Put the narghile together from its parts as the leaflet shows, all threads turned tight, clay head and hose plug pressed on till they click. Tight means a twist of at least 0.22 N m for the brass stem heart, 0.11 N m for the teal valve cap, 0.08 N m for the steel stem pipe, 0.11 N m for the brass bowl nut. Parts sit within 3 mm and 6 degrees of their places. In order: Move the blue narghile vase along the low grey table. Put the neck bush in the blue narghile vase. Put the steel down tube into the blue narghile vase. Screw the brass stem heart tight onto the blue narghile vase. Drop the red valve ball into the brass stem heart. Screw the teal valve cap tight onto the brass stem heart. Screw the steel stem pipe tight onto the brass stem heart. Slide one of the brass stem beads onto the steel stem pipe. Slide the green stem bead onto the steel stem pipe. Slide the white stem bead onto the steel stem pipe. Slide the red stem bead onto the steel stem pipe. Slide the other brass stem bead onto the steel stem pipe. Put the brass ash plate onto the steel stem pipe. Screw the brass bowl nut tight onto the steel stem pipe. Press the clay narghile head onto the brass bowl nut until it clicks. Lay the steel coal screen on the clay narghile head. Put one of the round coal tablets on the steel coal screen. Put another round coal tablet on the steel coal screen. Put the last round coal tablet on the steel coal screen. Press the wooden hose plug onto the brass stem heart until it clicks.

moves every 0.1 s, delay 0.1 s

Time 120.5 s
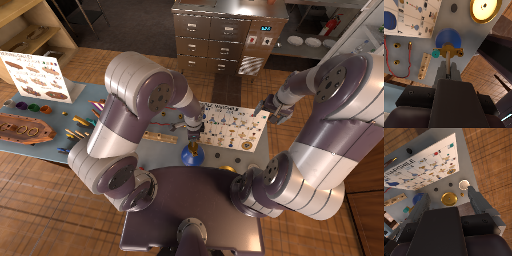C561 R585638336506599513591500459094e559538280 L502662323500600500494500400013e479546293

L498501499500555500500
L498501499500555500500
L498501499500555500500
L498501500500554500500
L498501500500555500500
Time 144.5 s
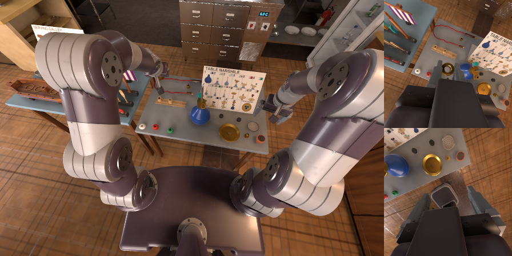C561 R585637335506599513591500459094e559537280 L469624391496577564600500506028e463542298

L553518510
L553518510
L553518510
L553518510
L549517509
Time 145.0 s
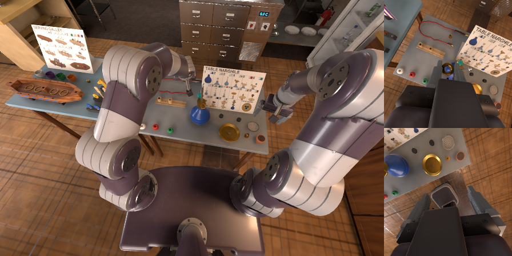C561 R585637335506599513591500459094e559537280 L498634397496577564600500506028e478554308

L542514508
L532510505500501499500
L521506503
L510503501
hold
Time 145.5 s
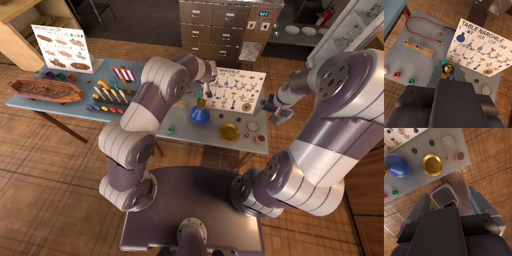C561 R585638335506599513591500459094e559537280 L515640401496577564600500505028e486562312

hold
L499500499
L498507502
L497514505
L497517504
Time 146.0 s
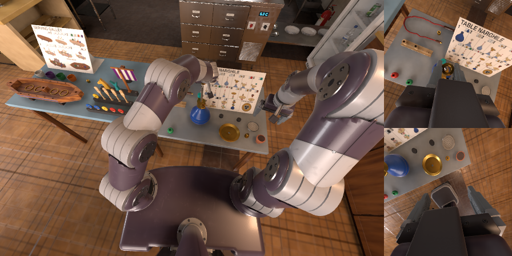C561 R585637335506599513591500459094e559537280 L516643402497577564600500505028e487563313

L498515501
L498513499
L499509498
L499505498
hold
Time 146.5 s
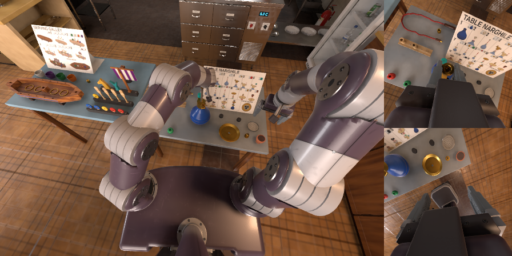C561 R585637335506599513591500459094e559537280 L515651403497577564600500505028e488568316

hold
hold
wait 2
L499508499
Re500501501 L499518499e504509506
L499526499
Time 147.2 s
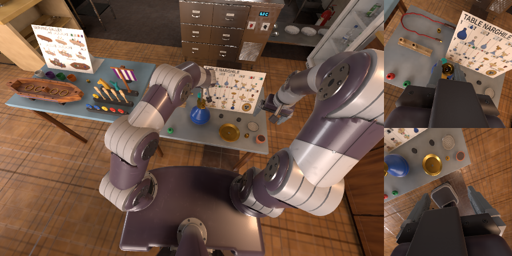C561 R585637335506599513591500459094e559537280 L515652403497577564600500505028e488570316

L499531499
L499533499
L499533499
L499533498
L499531499
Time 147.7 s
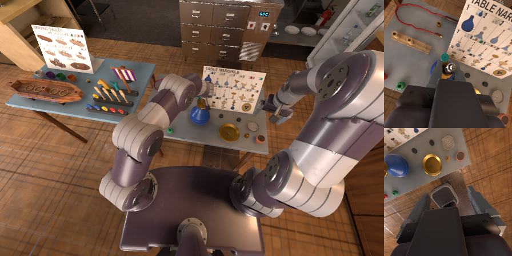C561 R585638335506599513591500459094e559537280 L515670403497577564600500505028e490581320

L499525499
L499517499
L499509498
L499504499500500500517
L499501499
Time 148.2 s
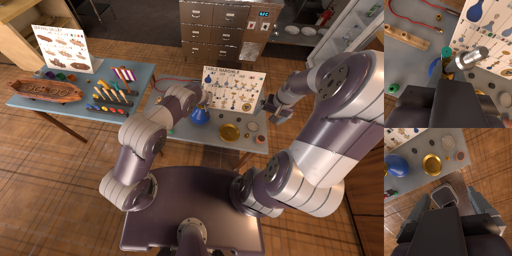C561 R585638335506599513591500459094e559537280 L515682403497576564600500505028e491591321

hold
hold
L499498498
L499491492
L499482483500500500515
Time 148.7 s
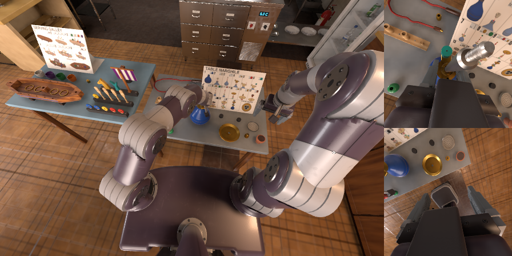C561 R585638335506599513591500459094e559537280 L515681402497577564600500505045e491590320

L496476470499497500500
L492475459497492499500
L485486451495486499500
L477500449494482499500
L467516458495481499500e498495489
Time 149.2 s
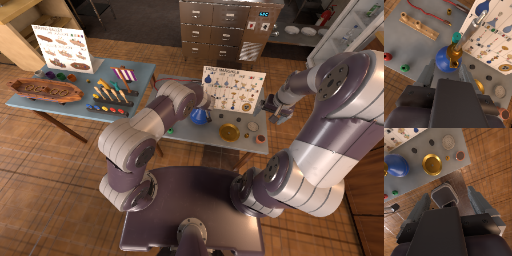C561 R585638335505599513591500459094e559537280 L511673383489579560598498520060e490578311

L460529471495480499500e497507501
L455536482496475500500e498517512
Re500499499 L453538488497470501500e500526517
L454538492498470502500
L456539495500472503500
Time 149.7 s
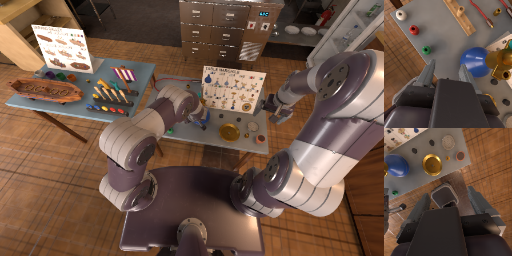C561 R585637335506599513591500459094e559537280 L486692371463583542575500566060e488586314

L456539498502475503500
L457538500503477504500
L460535500503480504500
L466531500503483504500
L475522501503488503500
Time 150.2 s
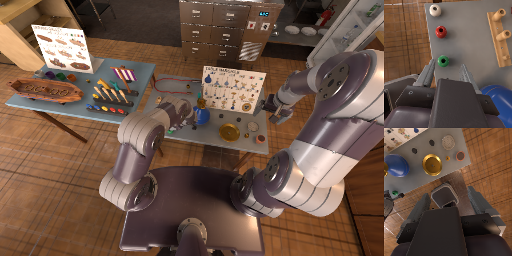C561 R585637335506599513591500459094e559537280 L466711371445579526545502589060e484604322

L484514500503493502500
L492506500502497501500
hold
hold
hold
hold
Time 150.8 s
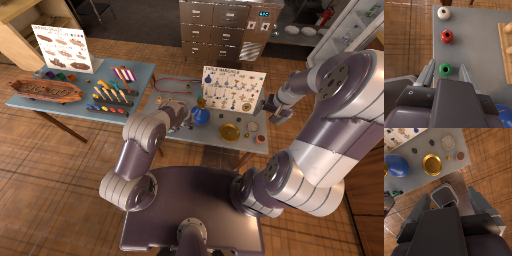C561 R585637335506599513591500459094e559537280 L460716371440577523536500593060e482613324

L499509499
L498518500
L498522500
L498523499
L499522499
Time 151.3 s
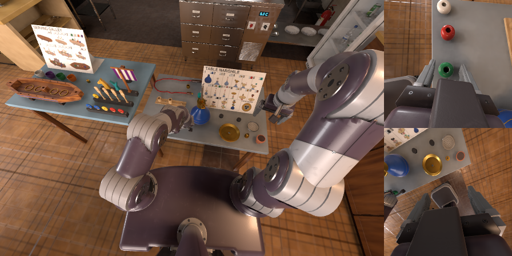C561 R585637335506599513591500459094e559537280 L460726371440577523536500593060e481622325

L499517499501500500460
L500509500501500500460
L500502499500500499460
L500500499500500499490
L499498500500500500490
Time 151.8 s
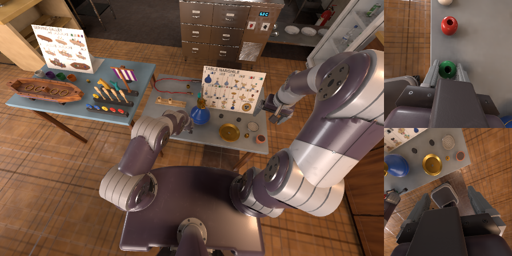C561 R585637335506599513591500459094e559537280 L460730372440577523535500594042e481627325

L499488500500500500490
L501475500500501499500
L505461502499504499500
L510451505499507499500
L513447507498510498500
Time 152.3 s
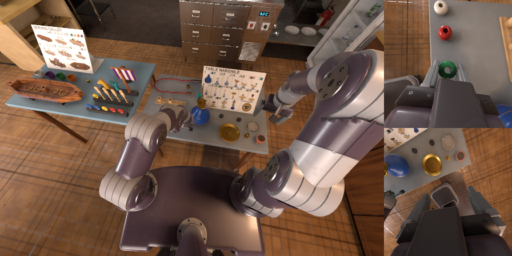C561 R585637335506599513591500459094e559537280 L462718372442577525540500592042e482617324

L515446509498511498500
L516445510498512498500
L517445510498513498500
L517444509498512499500
L517443509499512499500
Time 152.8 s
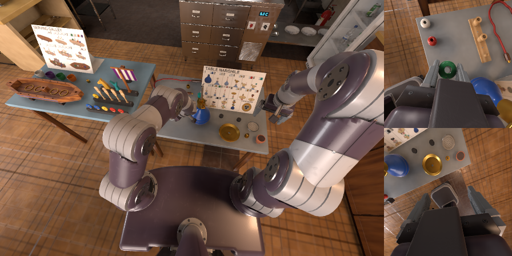C561 R585637335506599513591500459094e559537280 L472685378453581536562500579042e481585318

L517445510499513499500
L518445511500514499500
L520445512500515499500
L524446514501516500500
L529450516501517500500
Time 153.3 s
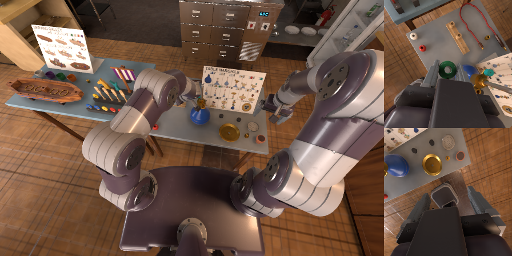C561 R585637335506599513591500459094e559537280 L481659384465581546579499562042e479568311

L533455519502518500500
L539463522503517501500
L544472524504516501500
L546486524504514501500
L543496523504513501500
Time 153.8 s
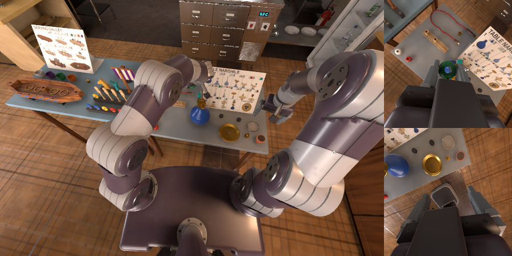C561 R585637335506599513591500459094e559537280 L502640396479579558594499534042e482561309

L532502518503510501500
L521503511502506500500
L509502504502503500500
hold
L499499499
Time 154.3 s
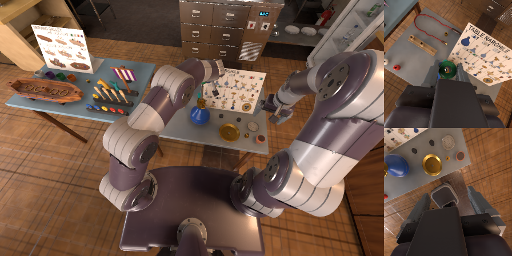C561 R585637335506599513591500459094e559537280 L515641403485576563598500522042e489568313

hold
L499501500
L498507502
L496514504
L497517503
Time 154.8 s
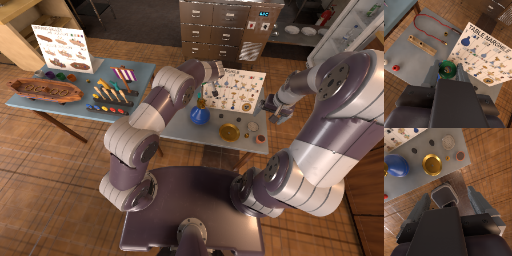C561 R585637335506599513591500459094e559537280 L515643404485576563597500522042e489569314

L498517500
L499514499
L499510498500500499500
L499509498
hold
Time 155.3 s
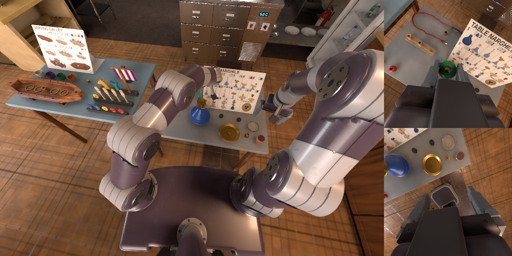C561 R585637336506599513591500459094e559537281 L515649405486576564598499522042e490574317

hold
hold
L499504498
L499501498
L499500498
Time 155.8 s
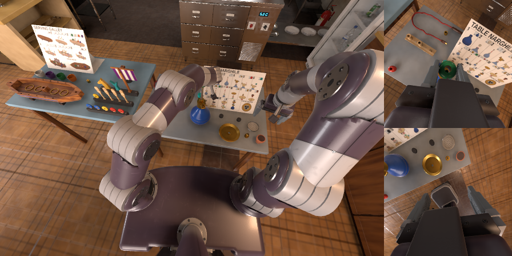C561 R585637336506599513591500459094e559537280 L514649405486576564597500522042e490574316

hold
L499503498
L499506498
hold
hold
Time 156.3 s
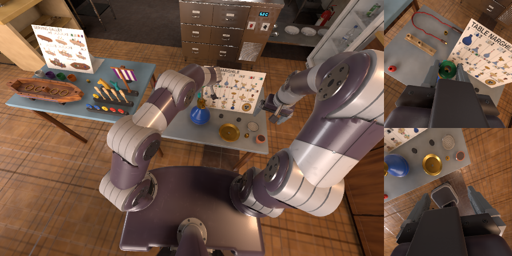C561 R585637336506599513591500459094e559537280 L514649405486576564597499522042e490573316

L499507498
hold
hold
L499503498
L499500498
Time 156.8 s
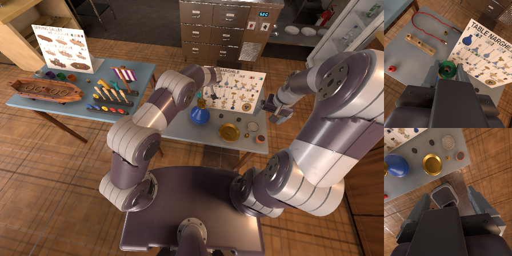C561 R585637336506599513591500459094e559537281 L515649405486576564597499522042e490574316

L499498497
L499497497
L499498497
L499502497
L499505498
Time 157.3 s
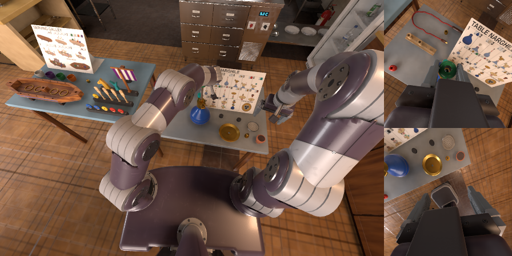C561 R585637335506599513591500459094e559537280 L514649404486577563597500522042e490573316

L499505499
hold
hold
hold
L499499499
hold
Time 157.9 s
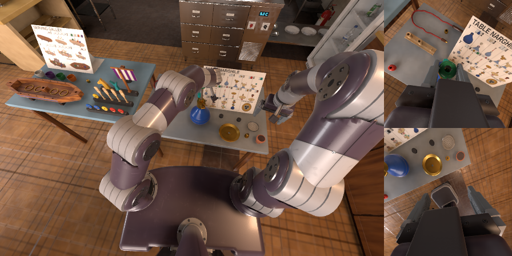C561 R585637335506599513591500459094e559537280 L514651404486577563597500522042e490574316

L499500499
L499500499
hold
hold
L499508499
Re500501501 L499519499e504510506
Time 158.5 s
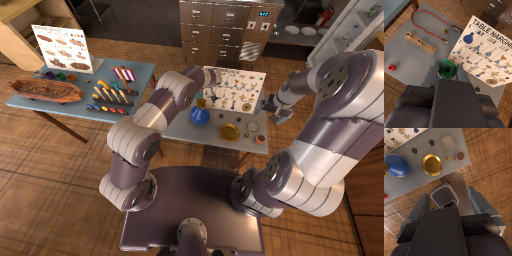C561 R585637335506599513591500459094e559537280 L514652404486576563597500522042e490574316

L499528500
L498534500
L498538500
L498535500
L498527499
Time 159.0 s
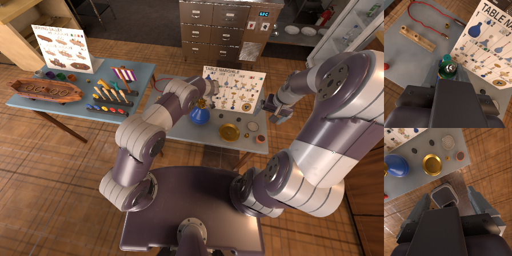C561 R585638336506599513591500459094e559537280 L514669404486577563597500522042e492583319

L499518499
L499511499
L498505500500500500515
hold
hold
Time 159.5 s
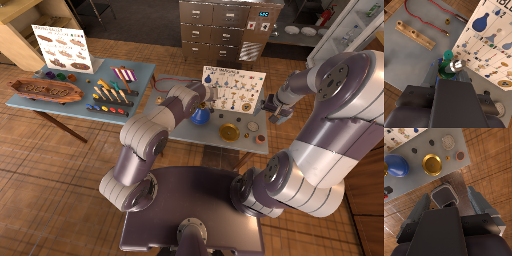C561 R585637336506599513591500459094e559537280 L514677404486576563597500522057e493591321

hold
L500497498
L501490491
L501483483500500500508
L498480472499498500500
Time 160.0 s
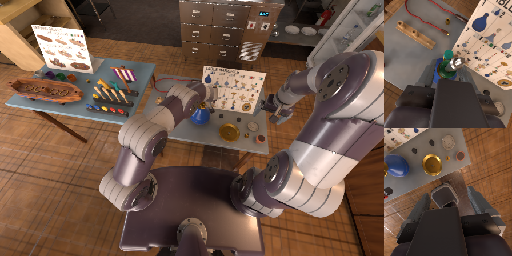C561 R585638335506599513591500459094e559537280 L515673400486576563598500522059e493587318

L493484462498495499500
L484499457497491498500
L475516455496488498500
L470524454496487499500
L469524455496487499500
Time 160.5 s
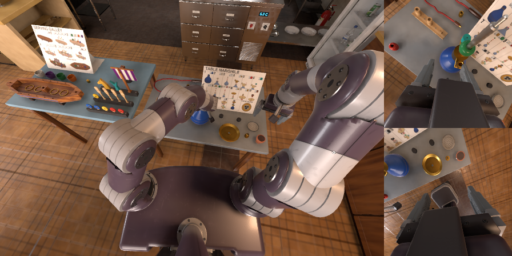C561 R585637335505599513591500459094e559537280 L508674381480579557593498536065e491579310

L468524457496487499500
L464525459497486499500
L458526466497485499500e492507498
L454526475497485499500e489509505
L451525485497484500500
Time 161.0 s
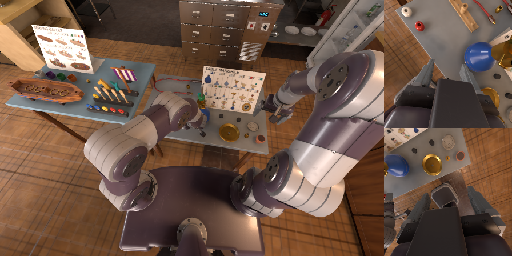C561 R585638336505599513591500459094e559537281 L488688361469583547581498558065e487581305

L448523492498483501500
L446521500499483501500
L447519506499483501500
L447517510500484502500
L448516514500486502500
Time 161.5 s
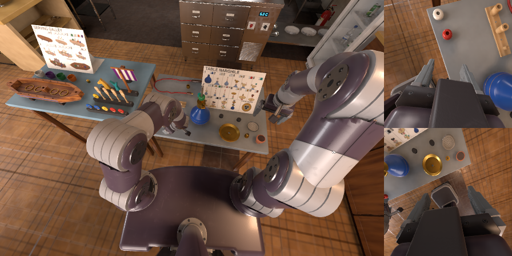C561 R585638336506599513591500459094e559537280 L460700361456584532559501581065e477589312

L450515518501487502500
L450514520502487503500
L450513520502487503500
L450513520502488503500
L450513520502488504500
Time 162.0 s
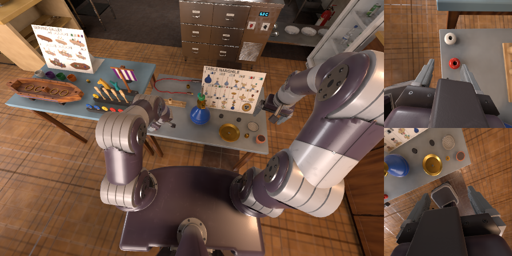C561 R585638335506599513591500459094e559537280 L430710371445581519534502594065e460604325

L451513521502488504500
L456512519502489504500
L463510515503492503500
L474506511503495502500
L485502507502497502500
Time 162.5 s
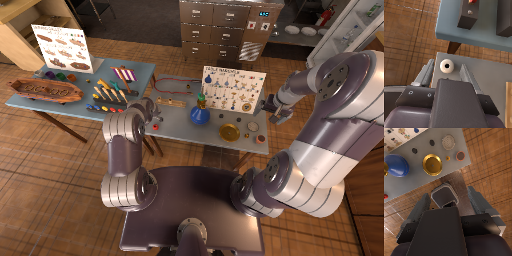C561 R585638335506599513591500459094e560537279 L409717380438578510516501599065e449618330

L493500503
hold
hold
L500499500500500500500
L500499500
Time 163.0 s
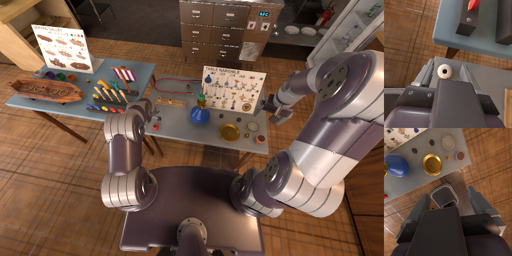C561 R585638335506599513591500459094e559537280 L407717381437577510515500599065e448620330

L500503500
L501511499
L501519498
L501523498
L501523497
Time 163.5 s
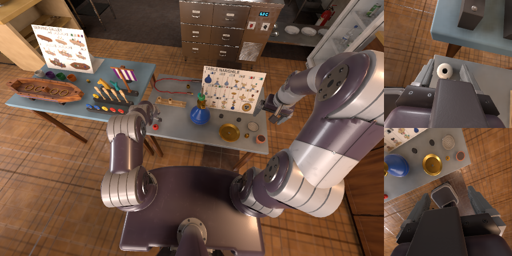C561 R585638335506599513591500459094e559537280 L407723381437577509515500599065e449625331

L500519499
L500512500501500500460
L500505499501500500460
L500500499500501500460
L500499499500501500490
